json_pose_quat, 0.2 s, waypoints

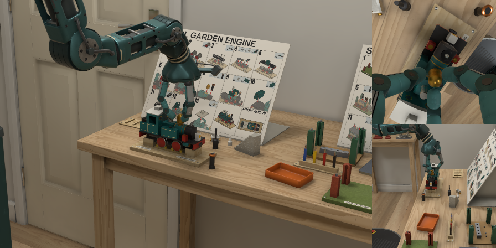R 519 7 915, 0 0 -100, -98 -19 0, 24, tips 0 -20 153, 18 10 153, -18 10 152. Base. Camera -600 -1058 1433, 69 64 -33, 69 -73 2
{"arm": {"position": [0.519, 0.007, 0.915], "rotation": [0.000, 0.771, -0.637, 0.002], "gripper": 0.024, "thumb": [0.000, -0.020, 0.153], "index": [0.018, 0.010, 0.153], "middle": [-0.018, 0.010, 0.152]}, "base": [0.000, 0.000, 0.000]}

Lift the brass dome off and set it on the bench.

{"arm": {"position": [0.518, 0.007, 0.914], "rotation": [0.000, 0.771, -0.637, 0.001], "gripper": 0.019, "thumb": [0.000, -0.016, 0.153], "index": [0.014, 0.008, 0.153], "middle": [-0.015, 0.009, 0.153]}, "base": [0.001, 0.000, 0.000]}
